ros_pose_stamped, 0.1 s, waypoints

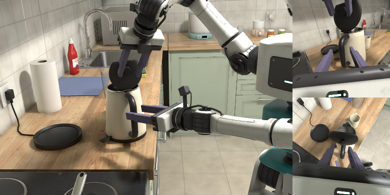R 405 -449 275, -5 -53 -84, -93 33 -16, 51. L 415 -407 147, 14 -98 -14, -99 -14 0, 64. Camera 1014 346 572, -60 -71 -36, -75 66 -4
right_pose: {position: {x: 0.4054, y: -0.4490, z: 0.2749}, orientation: {x: 0.536, y: -0.796, z: 0.217, w: 0.176}}
right_gripper: {position: 0.0509}
left_pose: {position: {x: 0.4146, y: -0.4075, z: 0.1470}, orientation: {x: 0.570, y: -0.497, z: 0.493, w: 0.430}}
left_gripper: {position: 0.0639}

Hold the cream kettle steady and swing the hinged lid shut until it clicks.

right_pose: {position: {x: 0.4015, y: -0.4642, z: 0.2762}, orientation: {x: 0.510, y: -0.812, z: 0.218, w: 0.181}}
right_gripper: {position: 0.0179}
left_pose: {position: {x: 0.4157, y: -0.4146, z: 0.1460}, orientation: {x: 0.572, y: -0.495, z: 0.495, w: 0.427}}
left_gripper: {position: 0.0238}
